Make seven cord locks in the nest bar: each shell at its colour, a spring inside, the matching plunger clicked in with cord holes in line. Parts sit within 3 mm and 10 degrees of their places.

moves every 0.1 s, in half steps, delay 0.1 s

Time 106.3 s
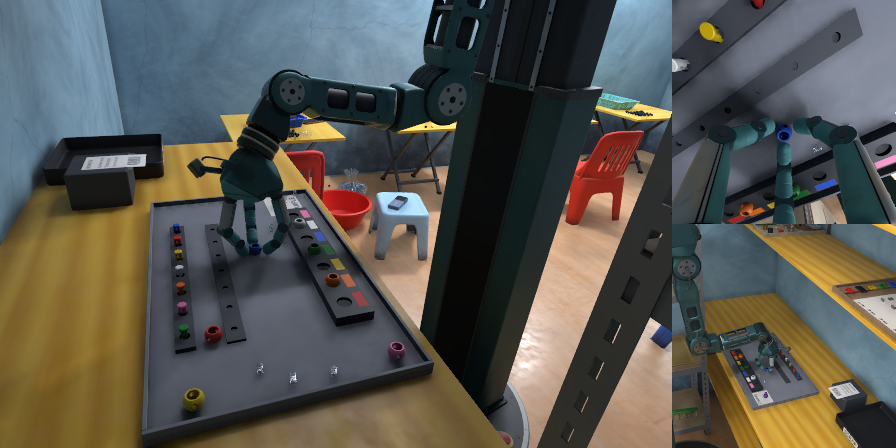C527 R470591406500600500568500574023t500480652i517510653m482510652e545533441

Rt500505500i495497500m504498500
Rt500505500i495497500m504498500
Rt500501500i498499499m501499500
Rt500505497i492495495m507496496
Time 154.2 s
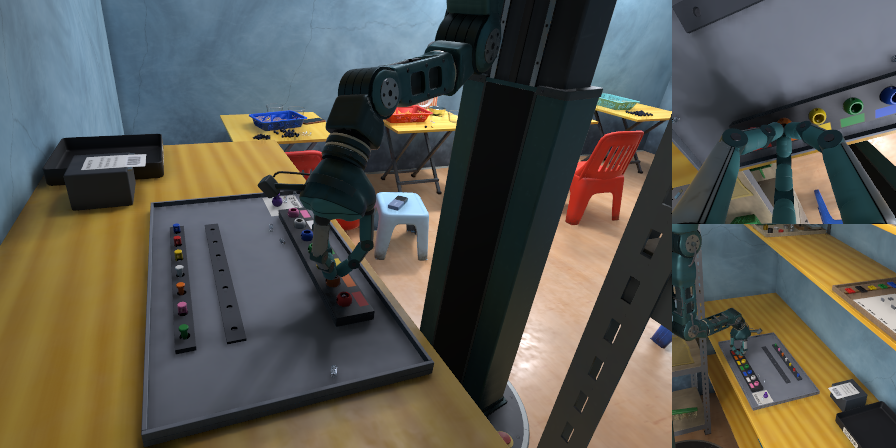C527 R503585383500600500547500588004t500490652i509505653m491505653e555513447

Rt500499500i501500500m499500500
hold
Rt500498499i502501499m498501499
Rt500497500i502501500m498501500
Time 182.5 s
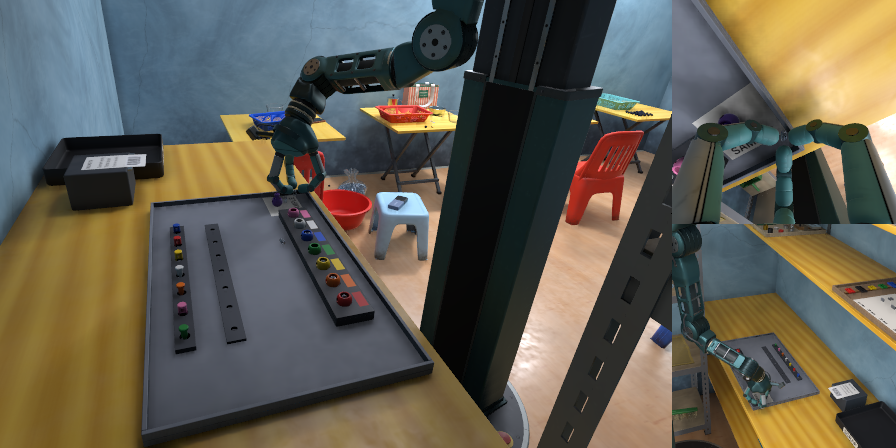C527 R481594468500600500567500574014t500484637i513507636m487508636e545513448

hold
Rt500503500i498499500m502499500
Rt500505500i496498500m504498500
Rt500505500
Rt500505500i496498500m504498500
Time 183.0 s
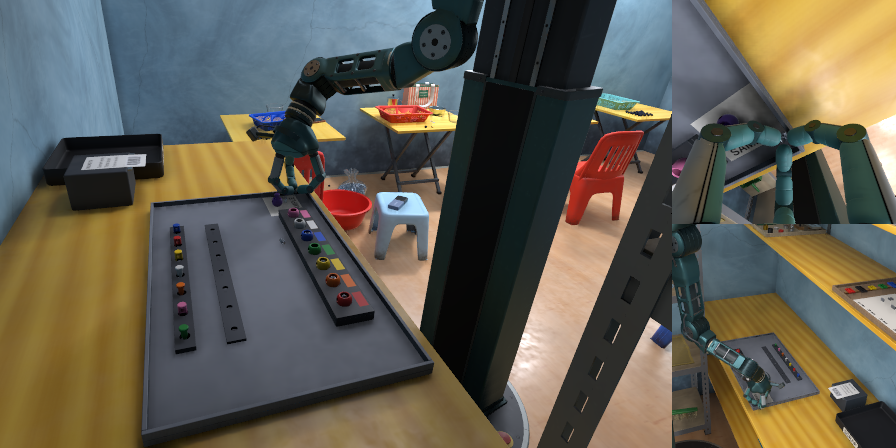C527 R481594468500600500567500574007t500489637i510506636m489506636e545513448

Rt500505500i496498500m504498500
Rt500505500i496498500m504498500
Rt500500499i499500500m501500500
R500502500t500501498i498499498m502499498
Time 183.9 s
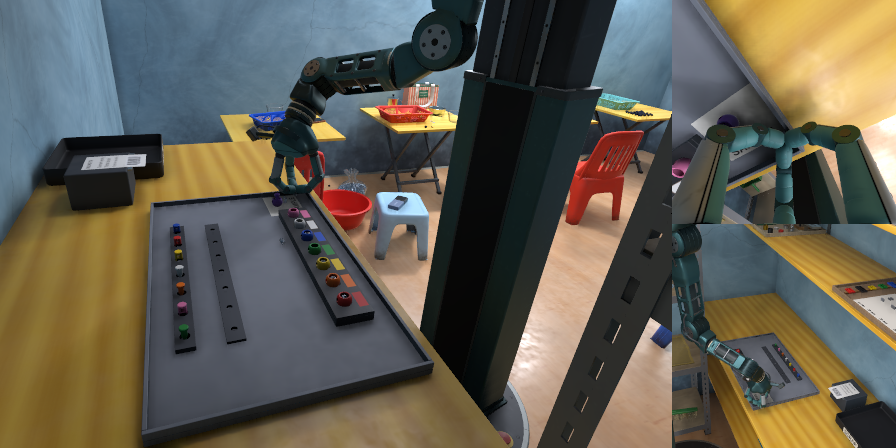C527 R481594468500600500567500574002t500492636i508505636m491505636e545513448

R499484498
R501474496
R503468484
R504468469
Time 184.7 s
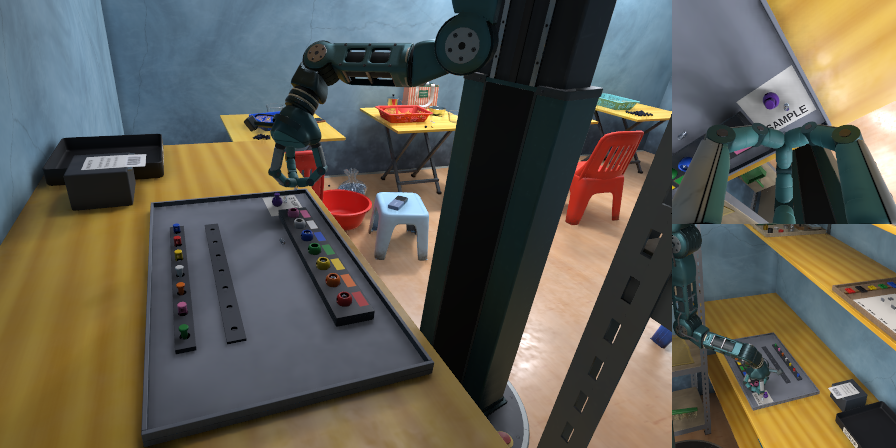C527 R484585451500600500567499574002t500492636i508505636m491505636e556513442

R515500394
R514500404
R511500425
R507500445
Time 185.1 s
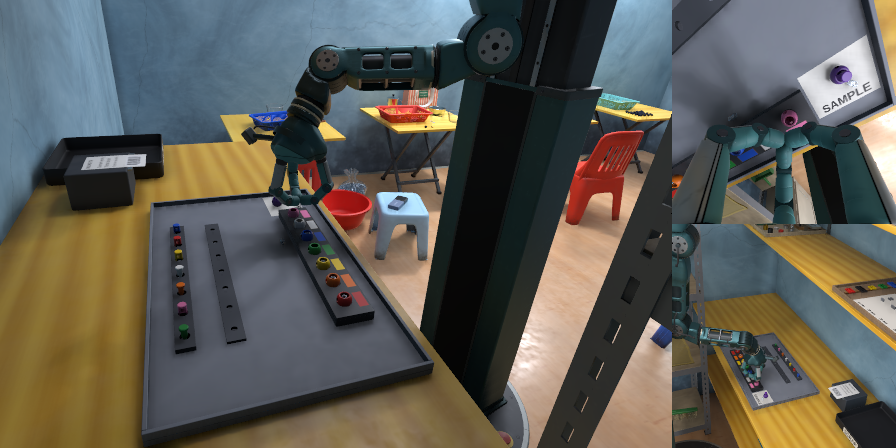C527 R487585431500600501567499574002t500492636i508505636m491505636e563513444

R504502467
R503502484
R501500496
hold
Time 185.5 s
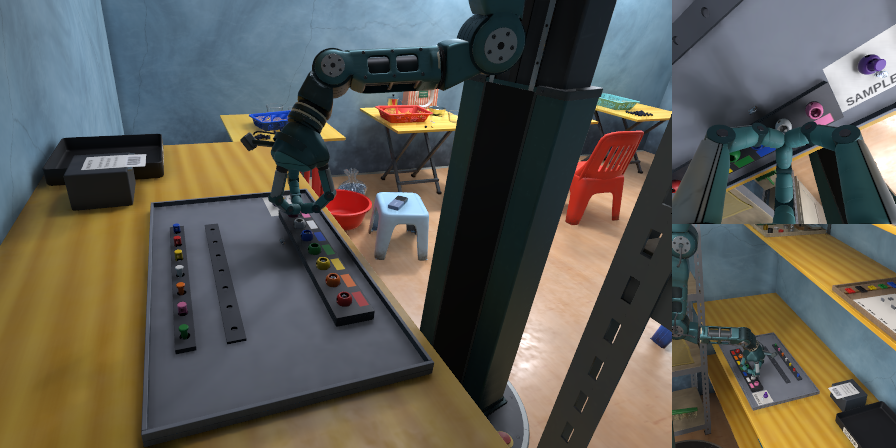C527 R487585426500600500567500574002t500492636i508505636m491505636e563513445

hold
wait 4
R498504501
R497508499
R497514499
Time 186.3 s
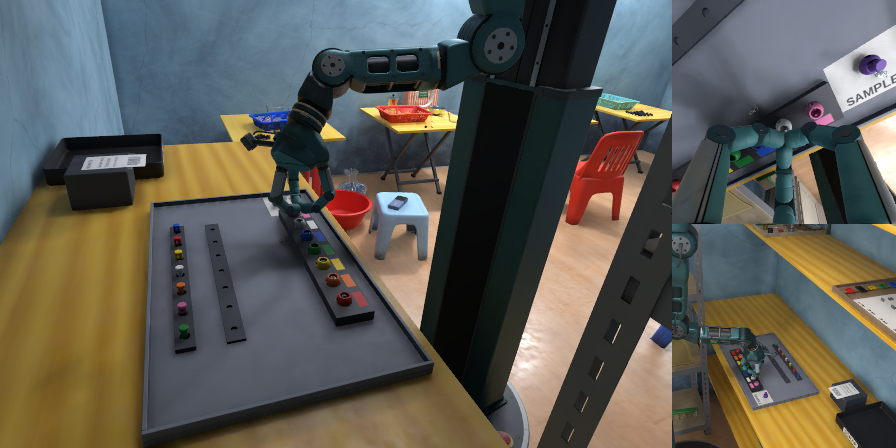C527 R487586426500600500567500574002t500492636i508505636m491505636e563513445

R500518500t500501500i498499498m503498498
R500516500
R500510500i498499499m502499498
Rt500500499i499500500m500500499
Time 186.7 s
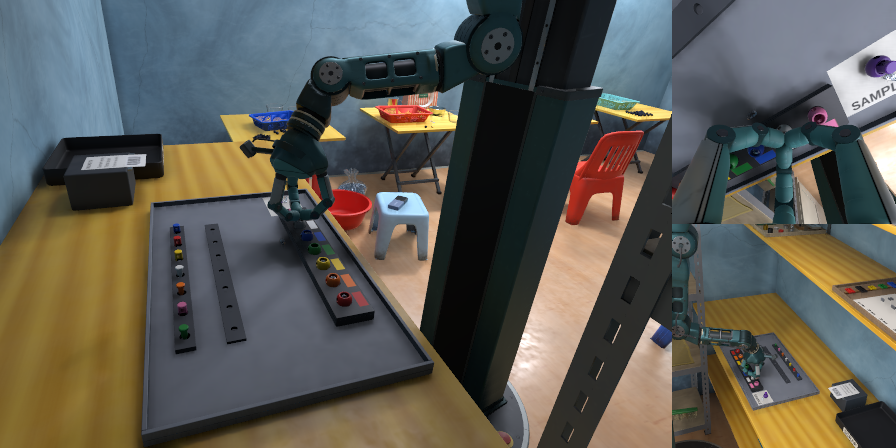C527 R487589426500600500567500574002t500491637i508505636m492505636e562513445

Ri501500500m499500500
Rt500499500i501501500m498501501
Rt500497500i503502500m497502501
Rt500493500i505503500m495503500
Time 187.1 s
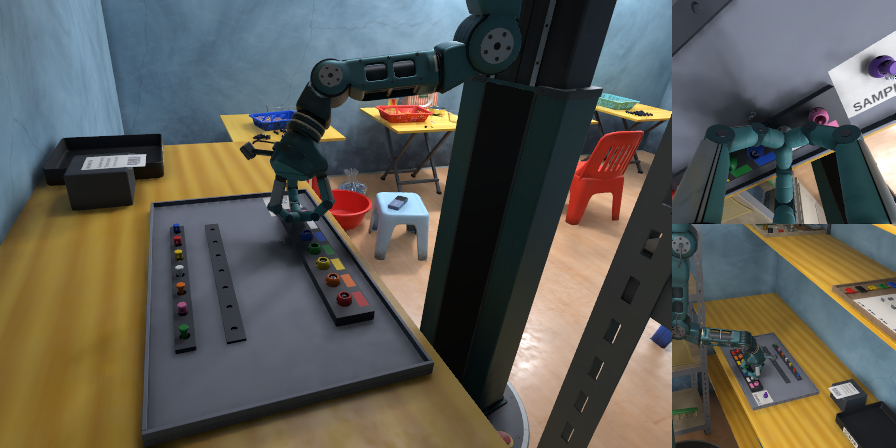C527 R487589426500600500567500574003t500491636i509505636m491505636e562513445

Rt500494500
hold
hold
hold
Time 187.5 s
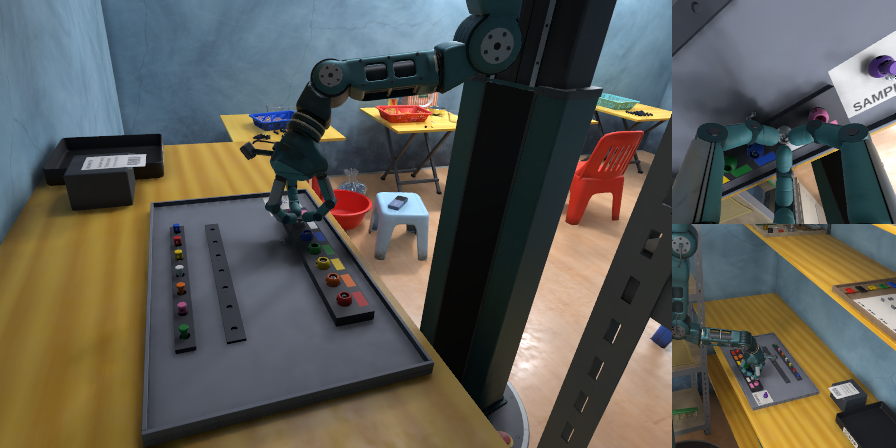C527 R487589426500600500567500574015t500484636i513508636m486508636e562513445

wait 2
R499496504500496500500m501500500
R496492512500488500500
R491492530500472500500
R485494549500454500500
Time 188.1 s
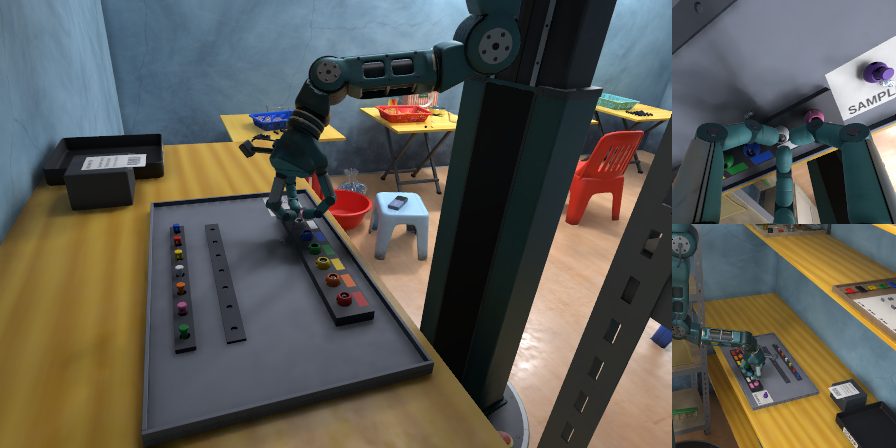C527 R486588429500600500559500581014t500484636i513508636m487508636e560513444

R481496568500438500500
R478500579500426500500
R476500584500420500500
R476500584502420499500
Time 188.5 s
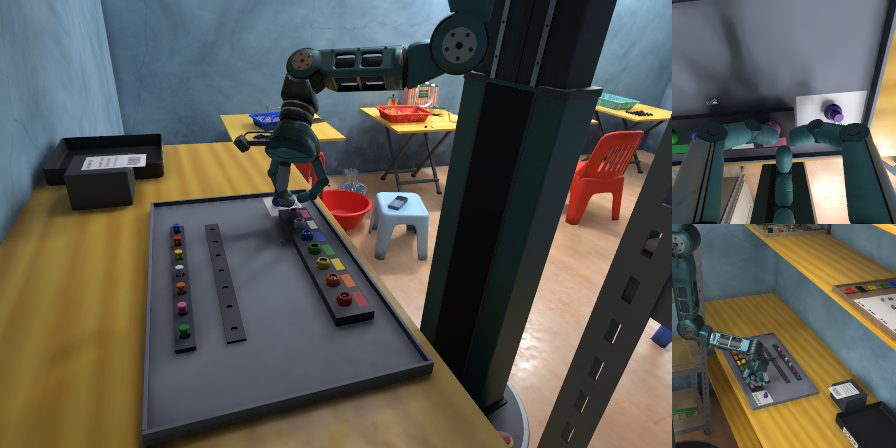C527 R482587445499600499511501599014t500484636i513508636m487508636e546513446

R479500575502430499500
R484500560501442497500
R489502537501462497500
R494502519502480499500
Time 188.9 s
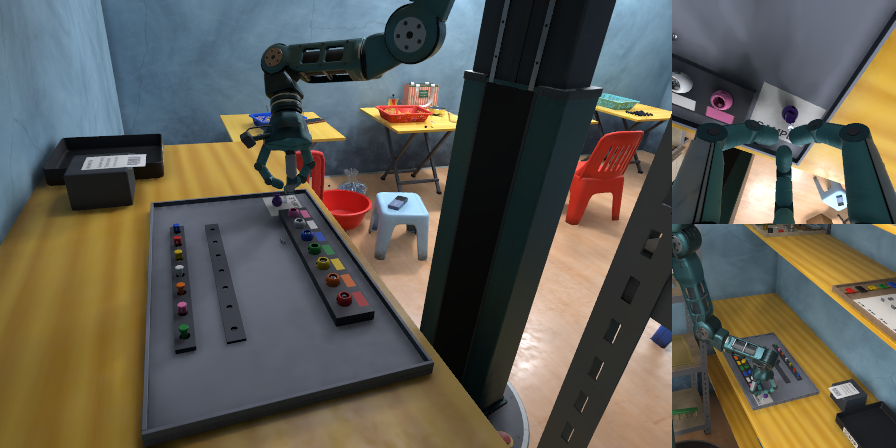C527 R478588458500600499469501595014t500484636i513508636m487508636e531510452

R498502507
hold
hold
hold
hold
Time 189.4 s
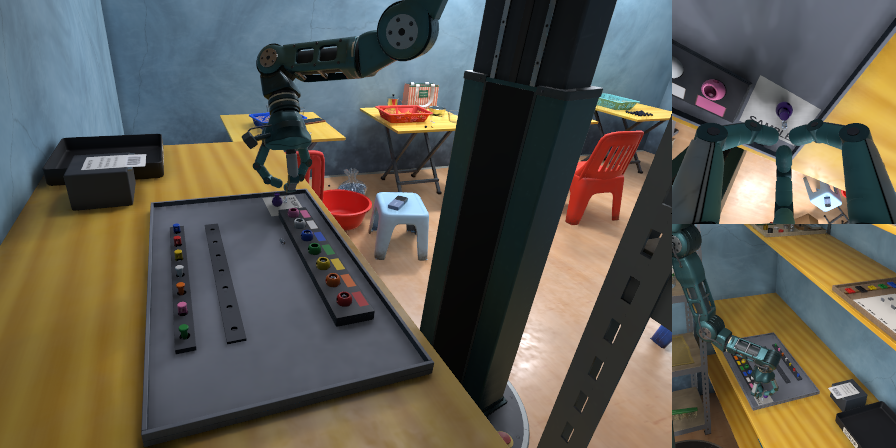C527 R478588459500600500466500594014t500484636i513508636m487508636e530510453

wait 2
R499504498
R497512497
R497520499
R499526498
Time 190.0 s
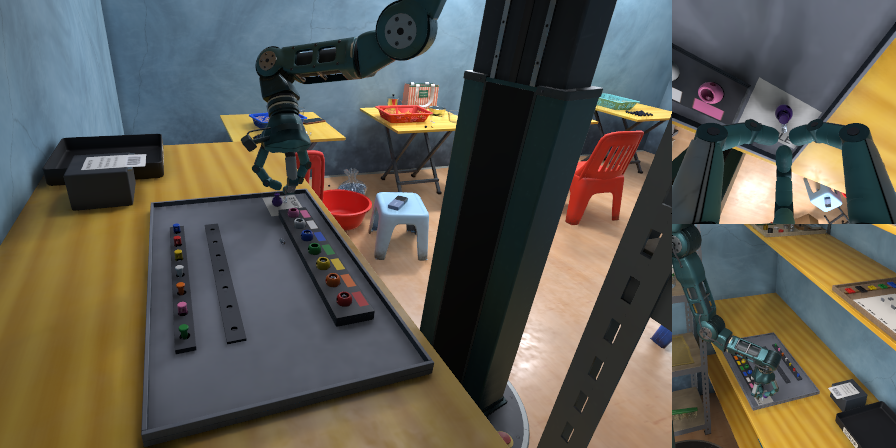C527 R477590459500600500466500594014t500484636i513508636m487508636e529510453

R500522500
R500514500
R500506500
R500502500
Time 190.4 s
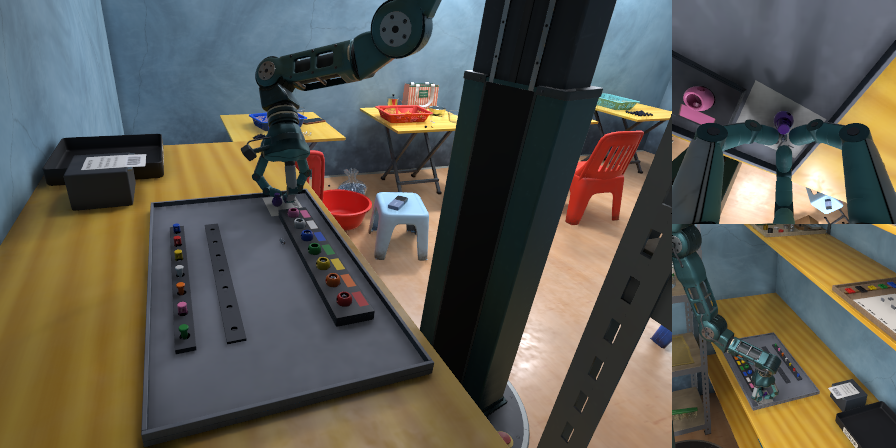C527 R477594459500600500466500594014t500484636i513508636m487508636e528509453

hold
Rt500503500i498499500m502499500
Rt500505500i496498500m504498500
hold
Rt500505500i496498500m504498500
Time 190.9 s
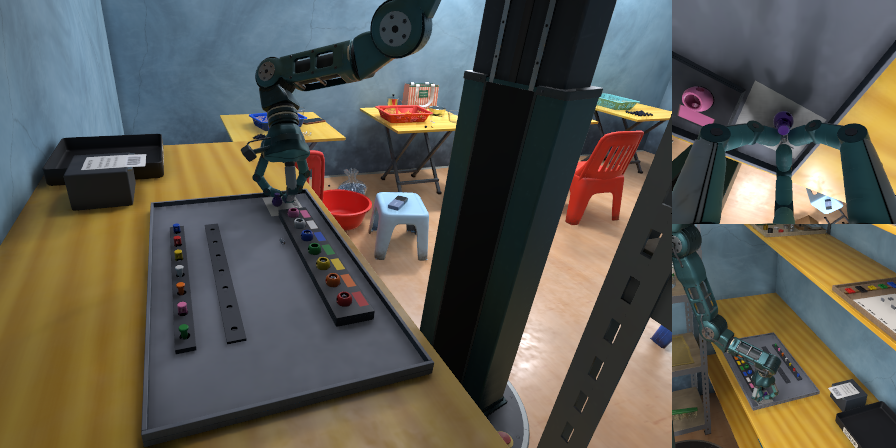C527 R477594459500600500466500594007t500488636i511506636m489506636e528509453

Rt500504500i496498500m504498500
Rt500504500i496498500m504498500
Rt500505500i496497500m504498500
Rt500501499i498499498m502499498
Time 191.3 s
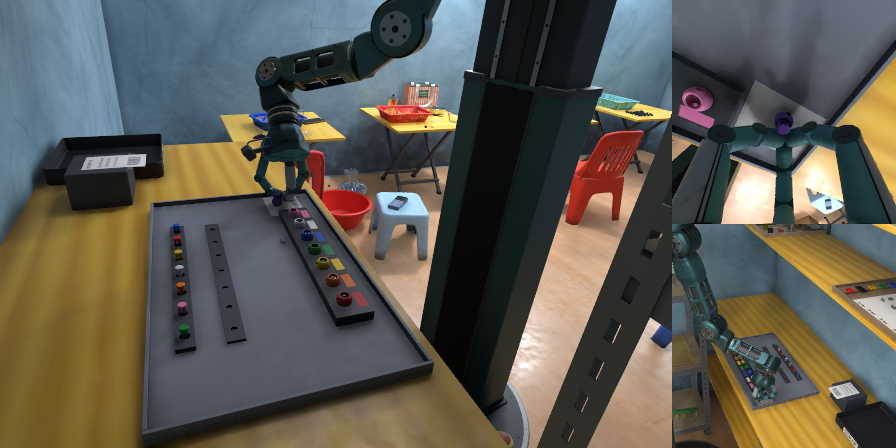C527 R477594459500600500466500594002t500492637i508505638m492505637e528509453

Rt500501498
Ri498499497
hold
hold
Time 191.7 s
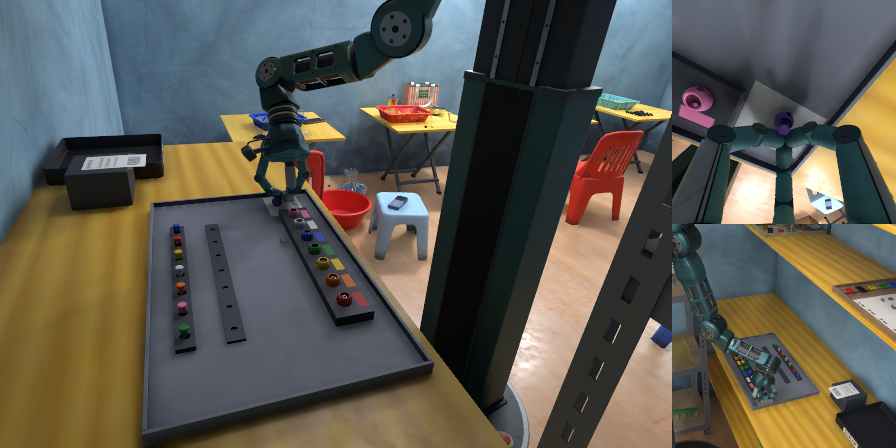C527 R477594459500600500466500594002t500492636i508505637m492505636e528509453

R500498500
R500492500
R500482500
R500474500
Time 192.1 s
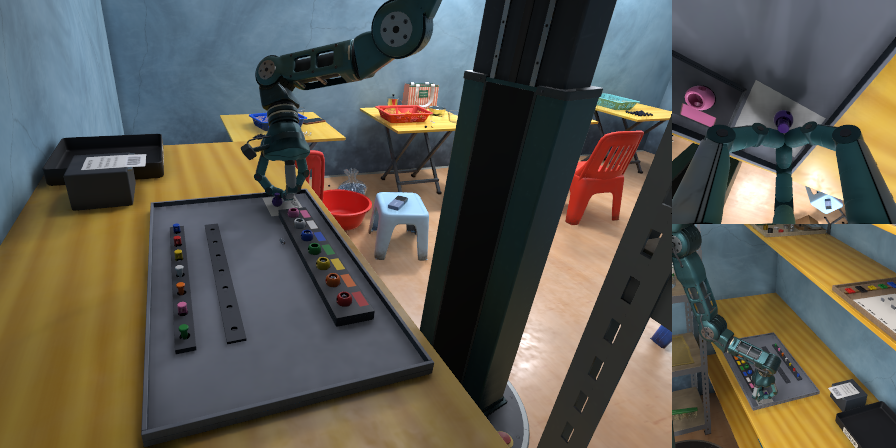C527 R477592459500600500466500594002t500492636i508505637m492505636e529510453

R503468495
R504468488
R508476472
R512486454
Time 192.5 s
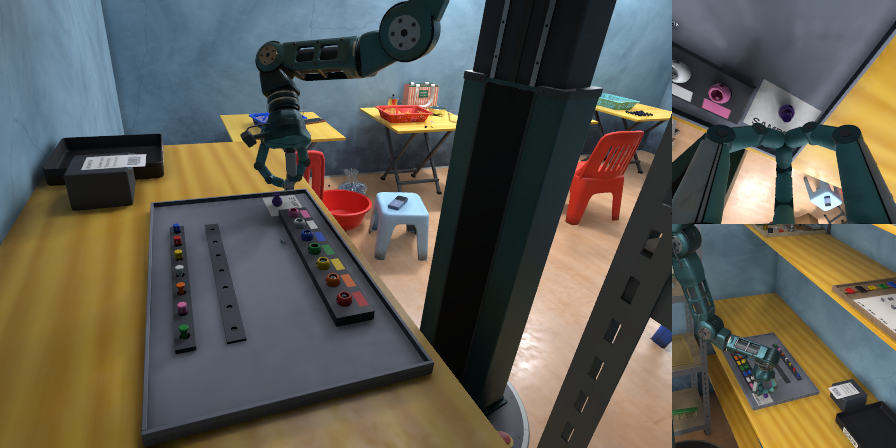C527 R478586456500600500466500594002t500492636i508505637m492505636e532511451

R519494437
R520498428
R519500432
R516502446
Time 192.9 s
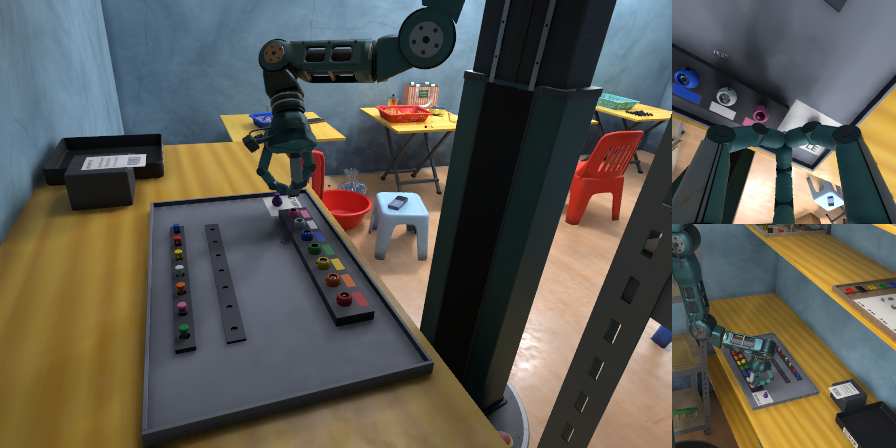C527 R482585442500600501466499594002t500492636i508505637m492505636e540512446

R510502467
R505500484
hold
hold
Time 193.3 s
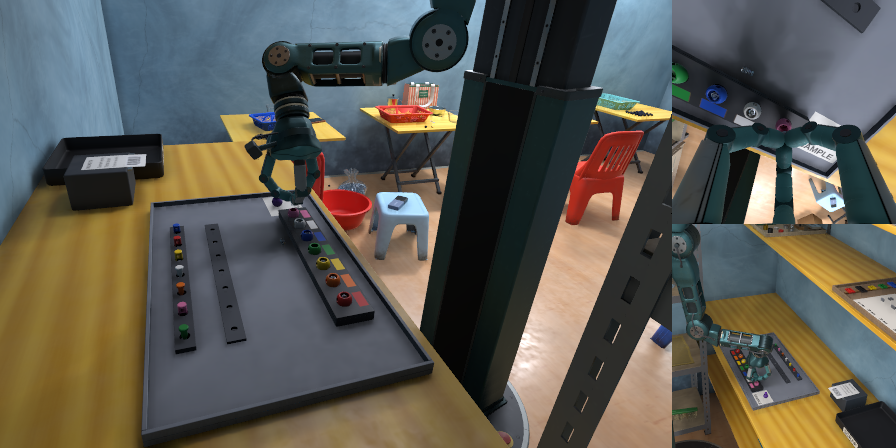C527 R484585437500600500466500594002t500492636i508505637m492505636e542513445

hold
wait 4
R499504498
R499508498
R499514498
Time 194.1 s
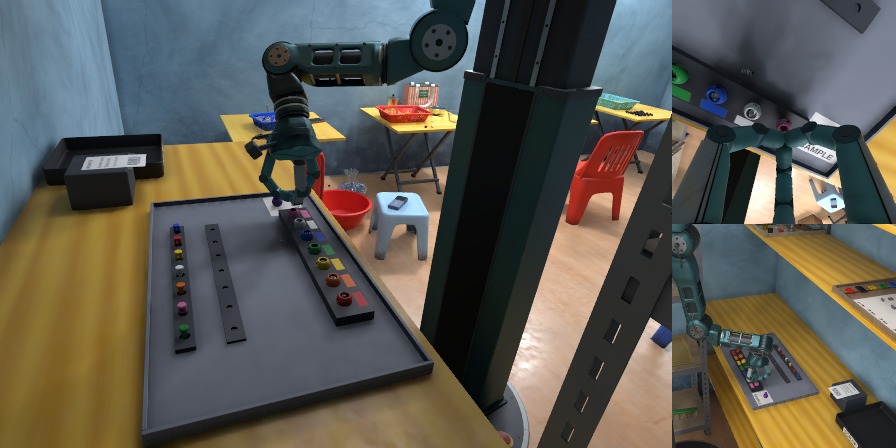C527 R484586437500600500467500594002t500492636i508505637m492505636e541513445

R499518498
R502516499
R500510500t500501500
Rt500501500i499500500m501500500
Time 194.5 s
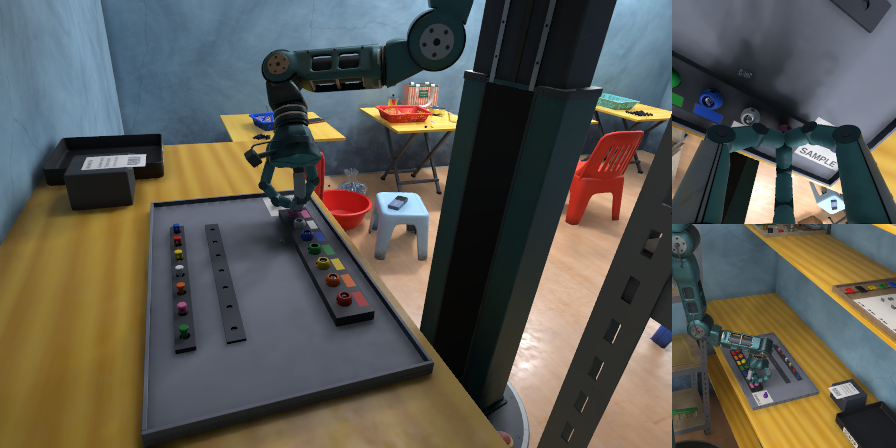C527 R484589436500600500466500594002t500492636i508505637m492505636e541513445

R500500500t500499500i501500500m499500500
Rt500498500i501501500m499501500
Rt500495500i504502500m496502500
Rt500493500i505503500m495503500
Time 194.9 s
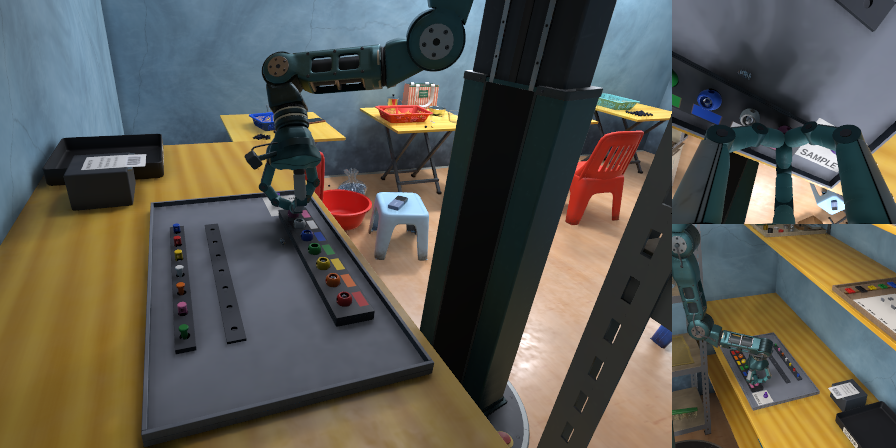C527 R483589436500600500466500594004t500490636i509505637m491505636e541513445

hold
Rt500497500
hold
hold
